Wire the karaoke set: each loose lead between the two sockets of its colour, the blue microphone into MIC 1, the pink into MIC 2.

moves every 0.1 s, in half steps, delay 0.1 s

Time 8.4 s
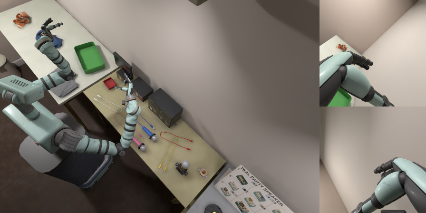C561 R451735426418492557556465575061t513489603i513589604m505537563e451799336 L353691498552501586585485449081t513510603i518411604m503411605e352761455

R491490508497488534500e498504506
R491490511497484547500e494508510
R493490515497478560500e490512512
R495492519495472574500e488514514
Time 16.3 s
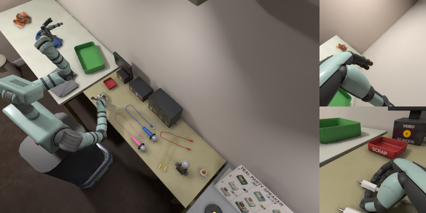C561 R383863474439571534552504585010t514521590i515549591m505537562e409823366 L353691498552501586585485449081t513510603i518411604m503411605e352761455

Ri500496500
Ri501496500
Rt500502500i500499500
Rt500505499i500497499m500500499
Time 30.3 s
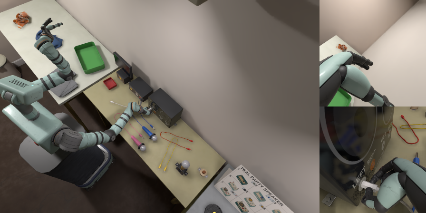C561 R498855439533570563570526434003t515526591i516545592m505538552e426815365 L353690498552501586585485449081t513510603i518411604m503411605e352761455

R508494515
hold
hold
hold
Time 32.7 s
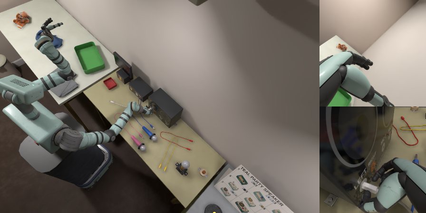C561 R497853439533570563570526434017t515518591i514559591m505536558e426816364 L353691498552501586585485449081t513510603i518411604m503411605e352761455

Rt499502500i500499501m500501504
R497492497
R495480496i500499500m500500502
R494470495498494499500
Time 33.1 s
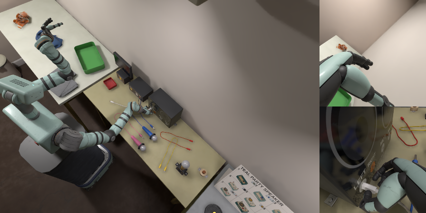C561 R497852438533570563570526434015t514520591i514558592m505537561e426816364 L353691498552501586585485449081t513510603i518411604m503411605e352761455

R491462492500486497500
R486462491500480497500
R481466495498476499500
R472476500497470497500
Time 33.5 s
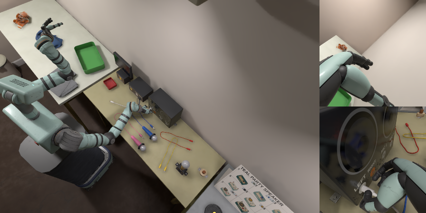C561 R494844437525570567579525444014t514520591i514558592m505537562e426818358 L353691498552501586585485449081t513510603i518411604m503411605e352761455

R459486505498466496500e507510464
R454490508498464496500e507508461
R450494510498464496500e504506467
R447496510500464497500e503504469
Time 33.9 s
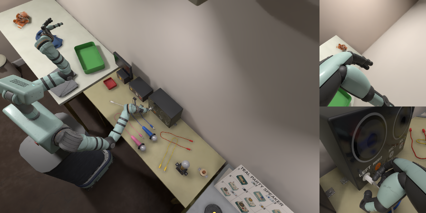C561 R484842439509571570592521467014t514520591i514558592m505537562e426820350 L353691498552501586585485449081t513510603i518411604m503411605e352761455

R446498512501464496500e506502471
R447498513501464496500
R446500515500464497500
R446500515500464497500
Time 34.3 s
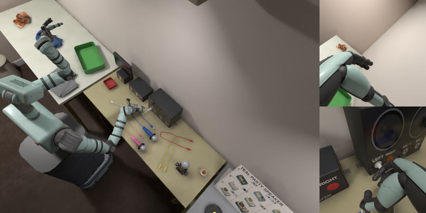C561 R473843442494571570598518490014t514520591i514558592m505537562e427821345 L353691498552501586585485449081t513510603i518411604m503411605e352761455

R444500513500464497500
R444502513501464496500
R444502513503464497500
R444500513503464497500e523486488
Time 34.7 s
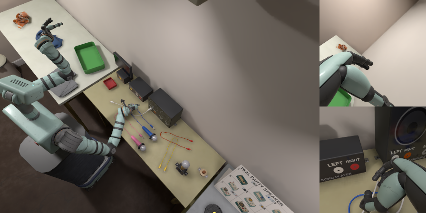C561 R461844445478572566597515517014t514520591i514558592m505537562e428821341 L353691498552501586585485449081t513510603i518411604m503411605e352761455

R446502515503464497500
R446502515503464497500
R446502515500464497500
R445504516501464498500
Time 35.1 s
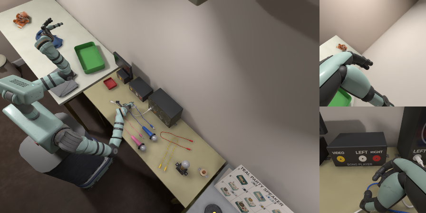C561 R448845448462571559589512543014t514520591i514558592m505537562e432818338 L353691498552501586585485449081t513510603i518411604m503411605e352761455

R446504515503464497500
R446502515503464497500
R446504515503464497500
R447506516504464498500
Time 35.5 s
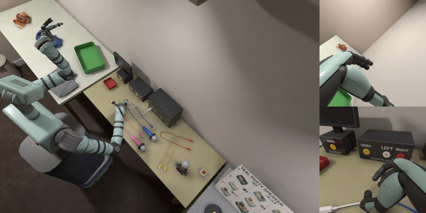C561 R436847451449572547574509566014t514520591i514558592m505537562e436815340 L353691498552501586585485449081t513510603i518411604m503411605e352761455

R449508514504464498500
R453508513501466498500
R460510511501470498500
R471514510503474500500
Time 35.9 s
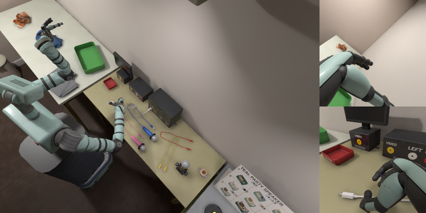C561 R425849454439572534555507584014t514520591i514558592m505537562e440811345 L353691498552501586585485449081t513510603i518411604m503411605e352761455

R481518507503480500500
R487518502503484500500
R492514501501488498500
R494506500501494498500
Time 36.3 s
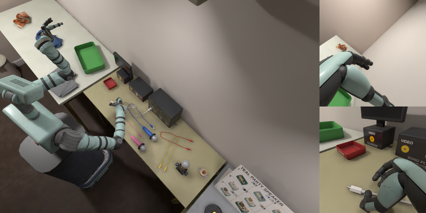C561 R421854455435571526542505591014t514520591i514558592m505537562e441809349 L353691498552501586585485449081t513510603i518411604m503411605e352761455

hold
R497496500500498500500
hold
hold
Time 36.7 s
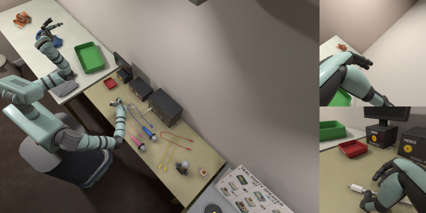C561 R421855455435572525539504592014t514520591i514558592m505537562e441809350 L353691498552501586585485449081t513510603i518411604m503411605e352761455

R498498499
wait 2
R489502504
R479508509500502500500
R474514515
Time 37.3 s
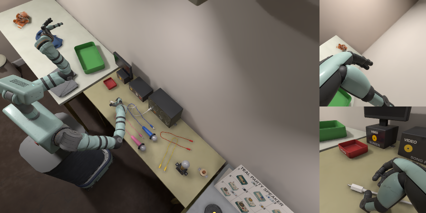C561 R420855456435572525539504592014t514520591i514558592m505537562e440809351 L353691498552501586585485449081t513510603i518411604m503411605e352761455

R470520517
R473522514499502502500
R484522507
R490518502
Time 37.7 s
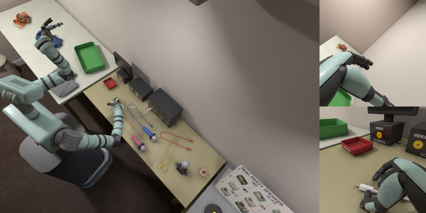C561 R414861459434571525541505591014t514520591i514558592m505537562e435812355 L353691498552501586585485449081t513510603i518411604m503411605e352761455

R493510502
R497504500
hold
hold
